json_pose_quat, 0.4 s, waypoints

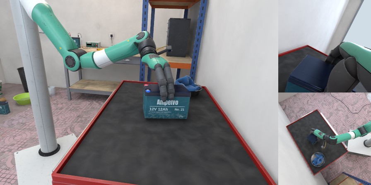R 793 280 79, 43 -5 -90, 75 -54 38, 98, tips 24 -15 151, 29 103 155, 5 102 155. Camera 1173 -140 301, -73 58 -36, 61 79 4
{"arm": {"position": [0.793, 0.280, 0.079], "rotation": [0.126, 0.859, 0.463, 0.180], "gripper": 0.098, "thumb": [0.024, -0.015, 0.151], "index": [0.029, 0.103, 0.155], "middle": [0.005, 0.102, 0.155]}}

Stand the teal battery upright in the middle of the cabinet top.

{"arm": {"position": [0.793, 0.283, 0.085], "rotation": [0.131, 0.858, 0.463, 0.181], "gripper": 0.103, "thumb": [0.024, -0.018, 0.150], "index": [0.029, 0.106, 0.155], "middle": [0.005, 0.105, 0.154]}}
